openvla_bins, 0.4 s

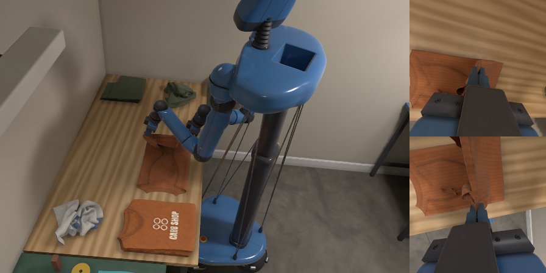R -93 3 1939, -41 59 70, 7 -74 67, 7. L -316 -18 1930, -41 59 70, 6 -74 67, 5. Base. Camera 1479, 10 -74 -66

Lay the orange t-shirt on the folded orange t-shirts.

128 128 128 128 128 128 19 128 128 128 128 128 128 19 106 174 128
